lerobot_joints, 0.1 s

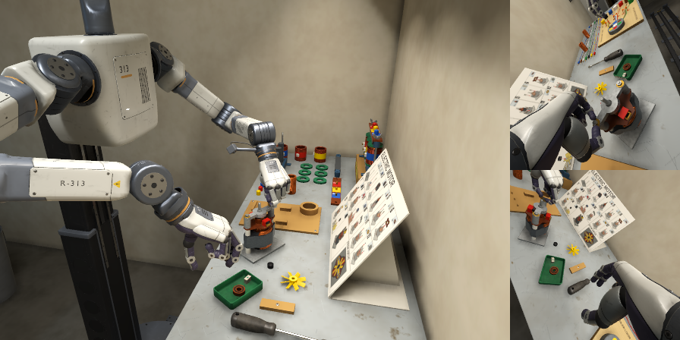R joints 40 82 -63 123 60 -41 19, 439 -304 196, -2 -2 -100, 87 50 -3, 54, tips 15 12 124, 24 82 126, 6 81 126, -10 40 66, -21 39 59. L joints 36 36 -57 106 49 -60 -5, 492 66 132, 5 4 -100, -51 86 1, 3, tips 17 -33 106, 18 -60 108, 7 -43 65, -9 -41 58, -21 -41 53. Torso joints 906. Base. Camera 668 -846 644, -22 89 -39, 97 24 -1
{"right_j1.pos": 40.4, "right_j2.pos": 81.5, "right_j3.pos": -63.0, "right_j4.pos": 123.2, "right_j5.pos": 60.3, "right_j6.pos": -41.4, "right_j7.pos": 18.7, "right_grip.pos": 57, "right_thumb_x.pos": 15.2, "right_thumb_y.pos": 12.2, "right_thumb_z.pos": 124.4, "right_index_x.pos": 23.8, "right_index_y.pos": 81.7, "right_index_z.pos": 125.7, "right_middle_x.pos": 5.8, "right_middle_y.pos": 81.5, "right_middle_z.pos": 125.8, "right_ring_x.pos": -9.8, "right_ring_y.pos": 40.3, "right_ring_z.pos": 65.8, "right_little_x.pos": -21.3, "right_little_y.pos": 39.0, "right_little_z.pos": 59.5, "left_j1.pos": 36.4, "left_j2.pos": 35.6, "left_j3.pos": -56.8, "left_j4.pos": 106.4, "left_j5.pos": 48.5, "left_j6.pos": -60.2, "left_j7.pos": -5.0, "left_grip.pos": 4, "left_thumb_x.pos": 17.3, "left_thumb_y.pos": -33.1, "left_thumb_z.pos": 105.9, "left_index_x.pos": 18.4, "left_index_y.pos": -60.0, "left_index_z.pos": 108.3, "left_middle_x.pos": 6.7, "left_middle_y.pos": -43.2, "left_middle_z.pos": 64.6, "left_ring_x.pos": -9.4, "left_ring_y.pos": -41.1, "left_ring_z.pos": 58.4, "left_little_x.pos": -20.9, "left_little_y.pos": -40.7, "left_little_z.pos": 53.2, "t1.pos": 905.6, "forward.pos": 0.0, "left.pos": 0.0, "turn_left.pos": 0.0}

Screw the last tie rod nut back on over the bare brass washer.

{"right_j1.pos": 40.4, "right_j2.pos": 81.5, "right_j3.pos": -63.0, "right_j4.pos": 123.2, "right_j5.pos": 60.3, "right_j6.pos": -41.4, "right_j7.pos": 18.7, "right_grip.pos": 56, "right_thumb_x.pos": 15.1, "right_thumb_y.pos": 12.5, "right_thumb_z.pos": 124.4, "right_index_x.pos": 23.8, "right_index_y.pos": 82.3, "right_index_z.pos": 125.7, "right_middle_x.pos": 5.8, "right_middle_y.pos": 81.9, "right_middle_z.pos": 125.8, "right_ring_x.pos": -9.9, "right_ring_y.pos": 40.3, "right_ring_z.pos": 65.8, "right_little_x.pos": -20.9, "right_little_y.pos": 39.1, "right_little_z.pos": 58.9, "left_j1.pos": 29.7, "left_j2.pos": 30.4, "left_j3.pos": -53.3, "left_j4.pos": 111.8, "left_j5.pos": 23.3, "left_j6.pos": -71.6, "left_j7.pos": 26.2, "left_grip.pos": 3, "left_thumb_x.pos": 17.3, "left_thumb_y.pos": -34.1, "left_thumb_z.pos": 105.9, "left_index_x.pos": 18.5, "left_index_y.pos": -60.6, "left_index_z.pos": 108.8, "left_middle_x.pos": 6.7, "left_middle_y.pos": -43.2, "left_middle_z.pos": 64.8, "left_ring_x.pos": -9.5, "left_ring_y.pos": -41.2, "left_ring_z.pos": 58.4, "left_little_x.pos": -20.5, "left_little_y.pos": -40.7, "left_little_z.pos": 53.3, "t1.pos": 905.6, "forward.pos": 0.0, "left.pos": -0.1, "turn_left.pos": 0.0}
